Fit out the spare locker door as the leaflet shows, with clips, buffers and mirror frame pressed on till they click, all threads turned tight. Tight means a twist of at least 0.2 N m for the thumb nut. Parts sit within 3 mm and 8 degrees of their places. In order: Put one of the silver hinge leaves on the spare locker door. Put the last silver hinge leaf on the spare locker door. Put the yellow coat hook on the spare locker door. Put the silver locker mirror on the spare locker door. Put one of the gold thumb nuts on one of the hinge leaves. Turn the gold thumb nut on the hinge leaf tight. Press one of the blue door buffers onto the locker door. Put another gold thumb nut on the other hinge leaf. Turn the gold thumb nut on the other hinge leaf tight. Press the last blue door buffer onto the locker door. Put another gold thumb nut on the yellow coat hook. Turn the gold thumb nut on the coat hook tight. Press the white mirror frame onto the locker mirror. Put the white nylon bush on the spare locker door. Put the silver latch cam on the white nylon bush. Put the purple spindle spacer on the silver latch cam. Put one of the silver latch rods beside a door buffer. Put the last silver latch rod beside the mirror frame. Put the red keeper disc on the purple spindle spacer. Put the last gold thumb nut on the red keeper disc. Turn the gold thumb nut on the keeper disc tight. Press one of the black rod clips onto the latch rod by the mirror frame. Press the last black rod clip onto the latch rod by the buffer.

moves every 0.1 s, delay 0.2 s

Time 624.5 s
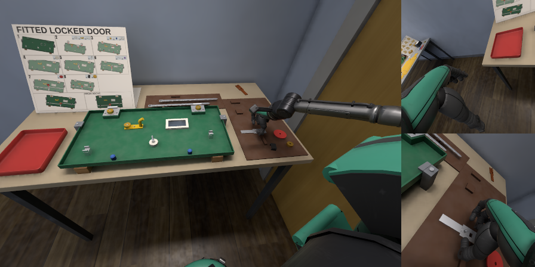C545 R566615388500600500489499599025t516517610i517571607m506543574r490540566l479539560e611532297 L369556261500600500576500435096t515512623i521394624m504394625r487393622l472396602e396520160 E470540

Rt501503499l500500501
R500500500t500502499i500498499m500500499r500501500
R500505501t500506498i501494498m500500497r500500497l500500497
R500510501t500501500i500501500m500500501r499500500l501500500
R501510501m500500501r500500501l500500501
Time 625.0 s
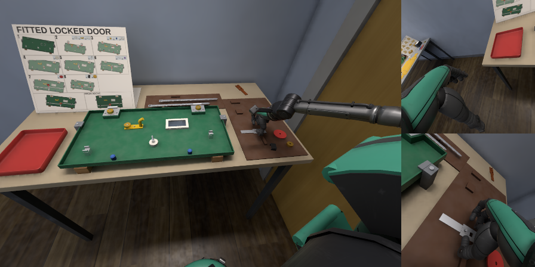C545 R566616388499600501489499599021t517521606i517571607m506544574r490540566l479539560e611532298 L369556261500600500576500435096t515512623i521394624m504394625r487393622l472396602e396520160 E470540

R500506500i499503501l500500501
R500503500
R500502500
hold
hold
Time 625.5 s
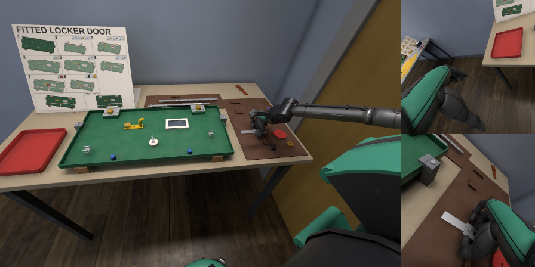C545 R566620388499600501489499599021t517522606i517572607m506543574r490540566l479539560e610533299 L369556261500600500576500435096t515512623i521394624m504394625r487393622l472396602e396520160 E470540

R500500500
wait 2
R500501500
R500502500
R500502500
R500502500
hold
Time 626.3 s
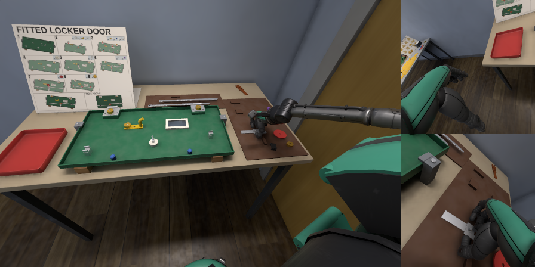C545 R566621388500600501489499599021t517522606i517572607m506543574r490540566l479539560e610533300 L369556261500600500576500435096t515512623i521394624m504394625r487393622l472396602e396520160 E470540

hold
R500500499
hold
Rt500502500i500498500
Rt501505500i501495500
hold
Ri500495501
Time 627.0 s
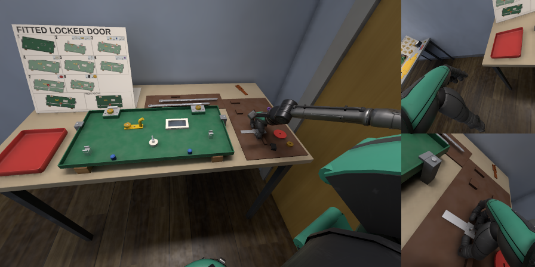C545 R566621388499600501489499599019t517523607i517571607m506543574r490540566l479539560e610533300 L369556261500600500576500435096t515512623i521394624m504394625r487393622l472396602e396520160 E470540

Rt500501500i500495500
Rt499496500i500495500
R500501500t500501499i501497499r500500499
R500502500t500503498i500498498m500500498r500500498l500500498
Rt501506499i501498499m500500497r500500497
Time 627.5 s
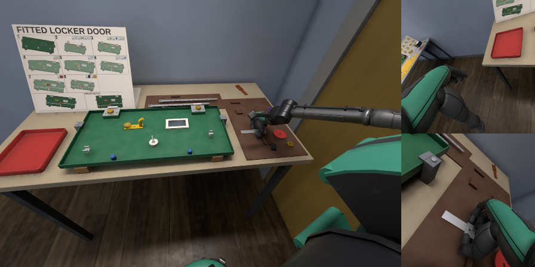C545 R566621388499600501489499599014t517524607i518564608m506543574r490540566l479539560e610533300 L369556261500600500576500435096t515512623i521394624m504394625r487393622l472396602e396520160 E470540

Ri500496499m500500497l501500498
Ri501495499m500500497r500501498l501501498
R500503501t500505498i501494498r500501498
Ri501493498m500500498r500501498l500501498
R500502500t500506497i501493497m500500498r500500498l500500498
hold
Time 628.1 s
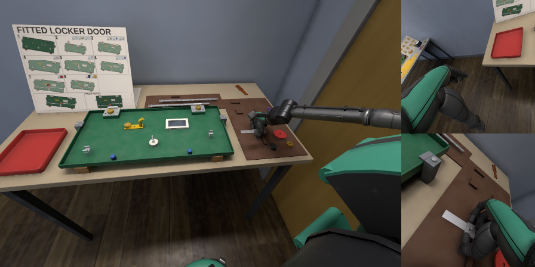C545 R566621388499600501489499599013t518527607i518565608m506544570r490541562l479540556e610533300 L369556261500600500576500435096t515512623i521394624m504394625r487393622l472396602e396520160 E470540

Rt500507497i501491496m500501498r499501498l500500499
hold
R500500500t501509497i502490496m500500498r500501498l500501498
R500499500
R500498501t501510496i502489495m500500498r500501498
R500494500
R500490500t501511495i502488494m500501498l500500499
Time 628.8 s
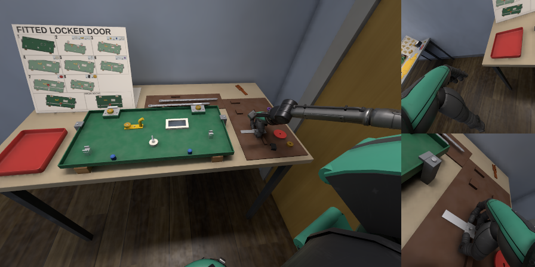C545 R566621388499600501489499599013t518527607i518565608m506544565r490542558l478541553e610533300 L369556261500600500576500435096t515512623i521394624m504394625r487393622l472396602e396520160 E470540

R500486500
R500485500
R500490500
hold
hold
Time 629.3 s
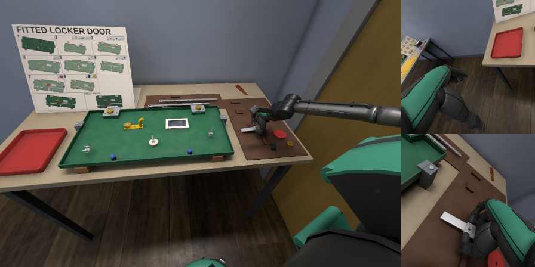C545 R566615388500600501489499599013t518527607i518565608m506545563r490543557l478541552e611532298 L369556261500600500576500435096t515512623i521394624m504394625r487393622l472396602e396520160 E470540

R500499500
R500497500
R500488500
R500478500500499500500
R500475500499493500500t499512494m500500499r500500499l500501499
R500476500499486500500
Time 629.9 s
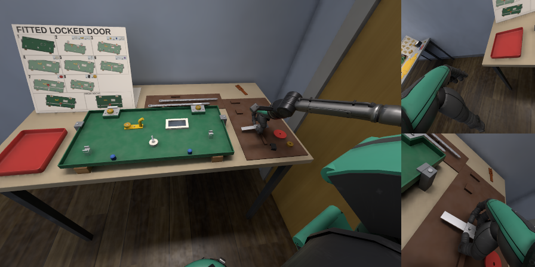C545 R566613388499600501489499599013t519527607i518565608m506545563r490543557l478541552e612532297 L369556261500600500576500435096t515512623i521394624m504394625r487393622l472396602e396520160 E470540

R501478500499483500500
R500479500499482500500
R500479500499482500500
R501479500499482501500
R501479498498482501500
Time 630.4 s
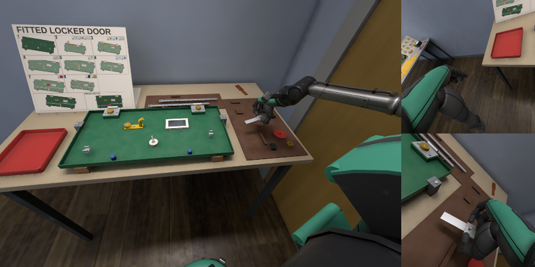C545 R566601388500600499466501594013t518527607i518565608m506545562r490543556l478542551e614530293 L369556261500600500576500435096t515512623i521394624m504394625r487393622l472396602e396520160 E470540

R502480497498482500500
R504483493499482500500
R506485489499482501500
R509493486499482501500
R509502485499482501500
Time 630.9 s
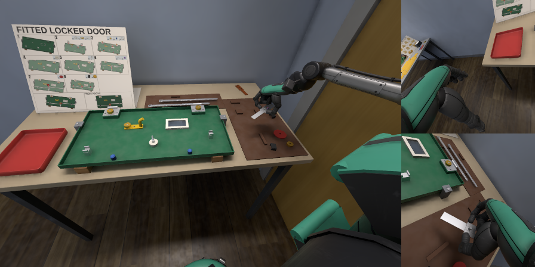C545 R567590386500600497437502578013t518527607i518565608m506545562r490543556l478542551e614530293 L369556261500600500576500435096t515512623i521394624m504394625r487393622l472396602e396520160 E470540

R508510488498482501500
R506515492498482501500
R503519495498482501500
R502520497499482501500
R501520499499482501500
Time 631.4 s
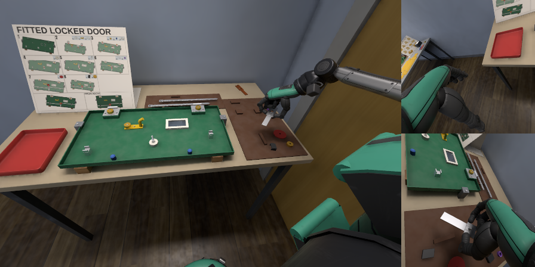C545 R571592380500600495415502552013t518527607i518565608m506545562r490543556l478542551e614530292 L369556261500600500576500435096t515512623i521394624m504394625r487393622l472396602e396520160 E470540

R501520500499483501500
R500520500499483501500
R500520500499482501500
R500520500498482501500
R500520500499483501500
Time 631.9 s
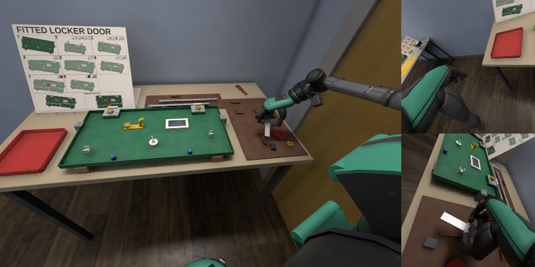C545 R572603379500600493402501522013t518527607i518565608m506545562r490543556l478542551e609532301 L369556261500600500576500435096t515512623i521394624m504394625r487393622l472396602e396520160 E470540

R500519500499485501500
R500517500499488501500
R500511500e490502510
R500504500500498499500
hold
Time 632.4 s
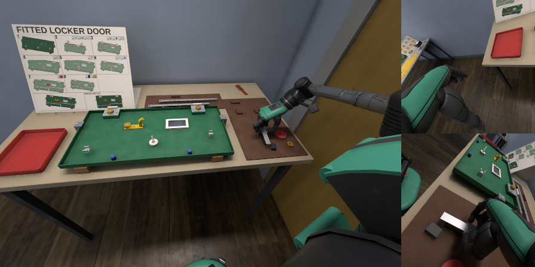C545 R572614379500600491400499492013t518527607i518565608m506545562r490543556l478542551e600537312 L369556261500600500576500435096t515512623i521394624m504394625r487393622l472396602e396520160 E470540

hold
R501503499500502500500
R501506499500503499500
R500507499
R500506500500501500500
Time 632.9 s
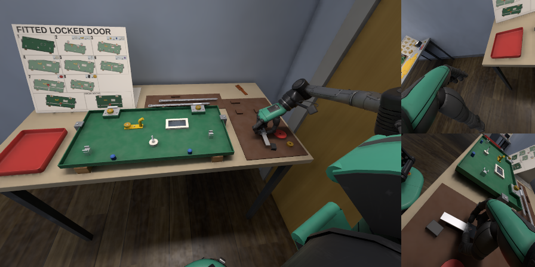C545 R572615379500600491400500491013t518527607i518565608m506545562r490543556l478542551e599537313 L369556261500600500576500435096t515512623i521394624m504394625r487393622l472396602e396520160 E470540

R500503500
hold
hold
Rt500509496i501491496
Rt500503499i500497499
